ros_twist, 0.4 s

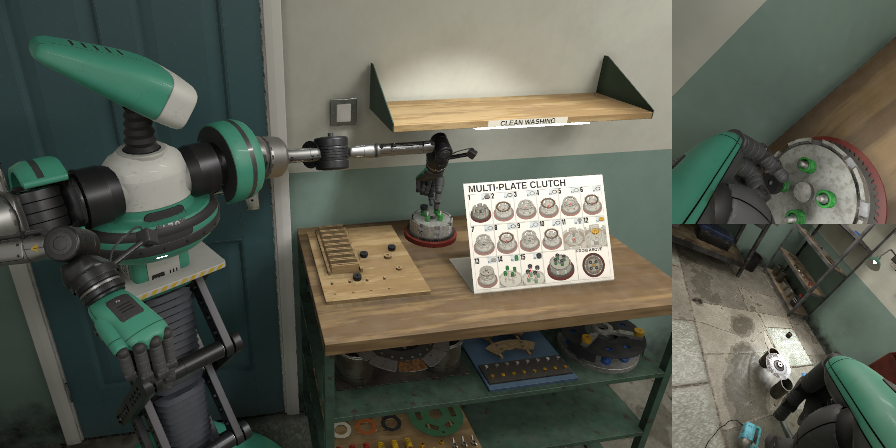R 485 -203 278, 13 2 -99, 97 21 13, 5, tips 15 32 125, 16 61 126, 7 43 74, -10 40 66, -21 39 59. L 144 851 121, 16 -12 -98, 80 -56 20, 28, tips 15 -18 125, 16 -77 126, 7 -44 74, -10 -40 66, -21 -39 60. Base. Camera 1076 -389 801, -67 59 -44, 66 75 0

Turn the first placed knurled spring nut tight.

right_twist: {linear: {x: 0.000, y: 0.000, z: 0.000}, angular: {x: 0.00, y: 0.00, z: 0.00}}
right_gripper: {position: 0.005}
right_thumb: {thumb_x: 0.000, thumb_y: 0.000, thumb_z: 0.000}
right_index: {index_x: 0.000, index_y: 0.000, index_z: 0.000}
right_middle: {middle_x: 0.000, middle_y: 0.000, middle_z: 0.000}
right_ring: {ring_x: 0.000, ring_y: 0.000, ring_z: 0.000}
right_little: {little_x: 0.000, little_y: 0.000, little_z: 0.000}
left_twist: {linear: {x: -0.050, y: -0.061, z: 0.005}, angular: {x: 0.00, y: 0.00, z: 0.00}}
left_gripper: {position: 0.027}
left_thumb: {thumb_x: 0.000, thumb_y: 0.000, thumb_z: 0.000}
left_index: {index_x: 0.000, index_y: 0.000, index_z: 0.000}
left_middle: {middle_x: 0.000, middle_y: 0.000, middle_z: 0.000}
left_ring: {ring_x: 0.000, ring_y: 0.000, ring_z: 0.000}
left_little: {little_x: 0.000, little_y: 0.000, little_z: 0.000}
cmd_vel: {linear: {x: 0.000, y: -0.001}, angular: {z: 0.001}}
